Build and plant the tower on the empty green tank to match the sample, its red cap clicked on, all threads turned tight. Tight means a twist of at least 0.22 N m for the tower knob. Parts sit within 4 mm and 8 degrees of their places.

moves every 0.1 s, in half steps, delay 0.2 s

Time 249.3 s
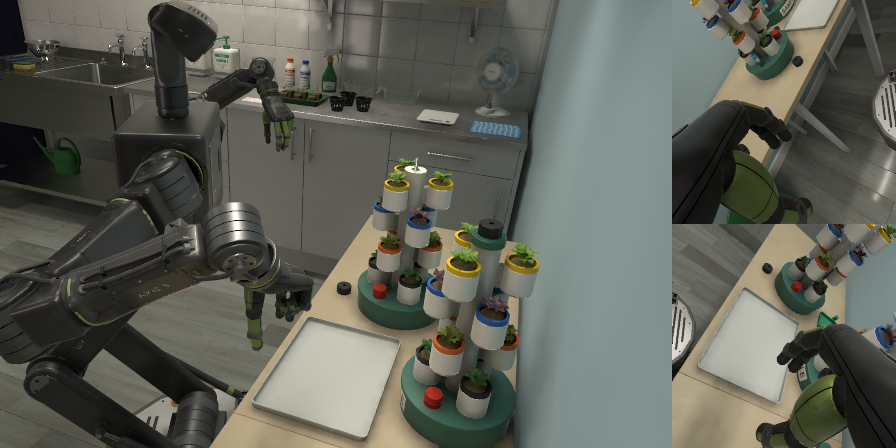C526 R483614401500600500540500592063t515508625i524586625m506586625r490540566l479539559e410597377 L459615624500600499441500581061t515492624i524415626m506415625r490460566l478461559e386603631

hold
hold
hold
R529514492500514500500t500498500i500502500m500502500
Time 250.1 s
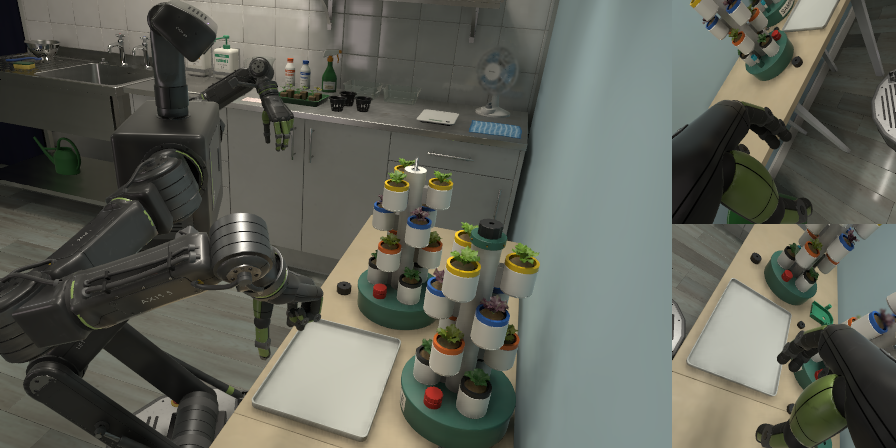C526 R489617398500600500549500587066t514507625i524587625m506587625r490540566l479539559e412596376 L458614623500600500441500581061t515492624i524415626m506415625r490460566l478461559e386603631

R572536478499536498500
R573534479501534497500e534494494
R575536478499534498500
R575536478499536498500
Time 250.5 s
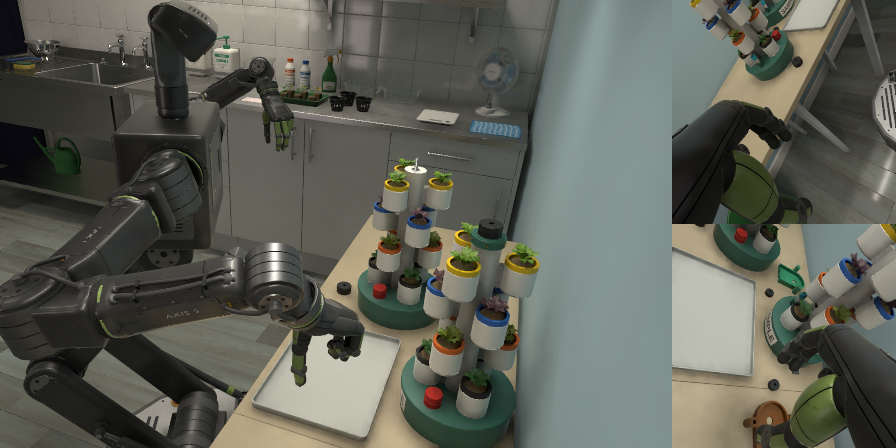C526 R504625393500600500570500571066t514506625i524588625m506587625r490540566l479539559e417593375 L458614623500600500441500581061t515492624i524415626m506415625r490460566l478461559e386603631

R573536479499536498500
R573536479501534497500
R575536478501534497500
R575536478499536498500
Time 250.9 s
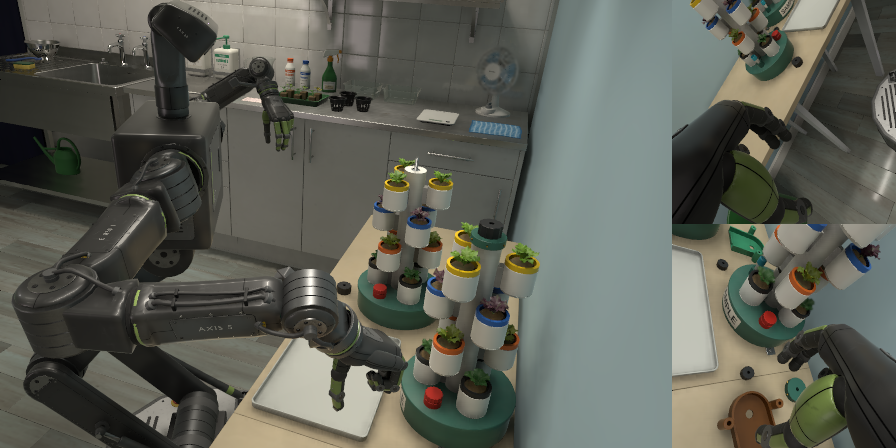C526 R520633388500600500586500550066t514506625i524588625m506587625r490540566l479539559e426590373 L458614623500600500441500581061t515492624i524415626m506415625r490460566l478461559e386603631

R573536479500536500500
R573536479500534500500
R575536478499534498500
R576538480499536498500
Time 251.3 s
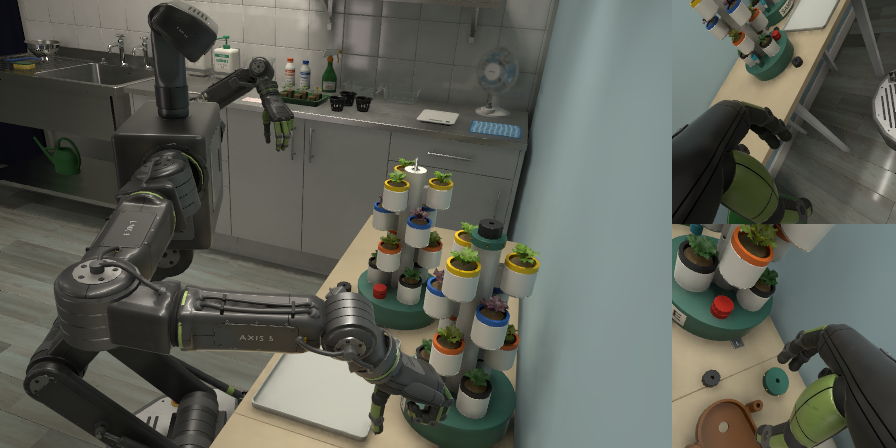C526 R535641383499600500597500526066t514506625i524588625m506587625r490540566l479539559e438587373 L458614623500600500441500581061t515492624i524415626m506415625r490460566l478461559e386603631

R573540479501536497500
R570554482502532499500e575496521
R561568483500528500500e577500525
R539572490499518498500e557508524
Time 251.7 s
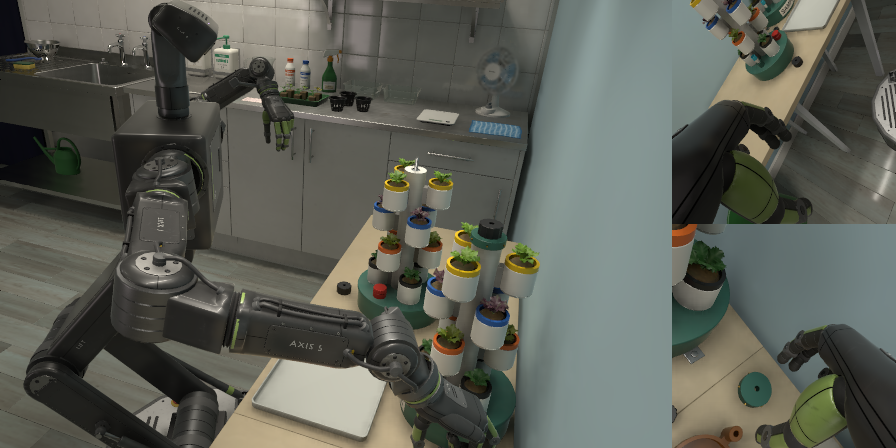C526 R551649378500600500600500500066t514506625i524588625m506587625r490540566l479539559e453585376 L459614623500600500441500581061t515492624i524415626m506415625r490460566l478461559e386603631

R514568495499508498500
R502540499
R498512501500502500500
hold
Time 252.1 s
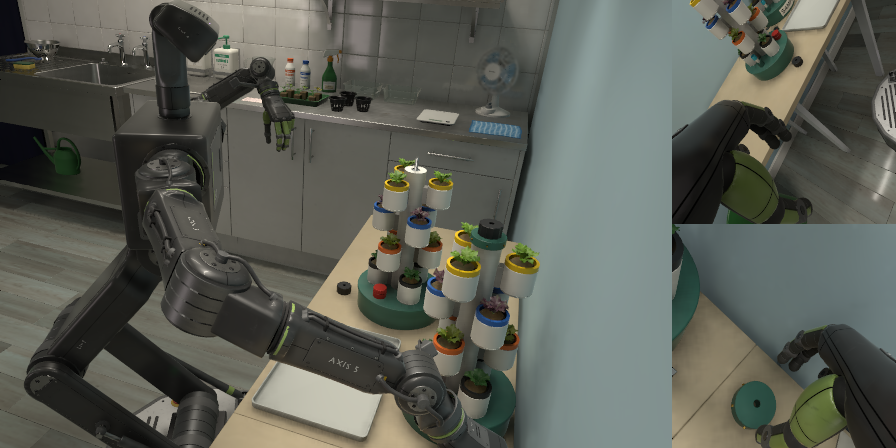C526 R560664375500600500599500486067t514506625i524588625m506587625r490540566l479539559e466587381 L459614623500600500441500581061t515492624i524415626m506415625r490460566l478461559e386603631

hold
hold
hold
hold
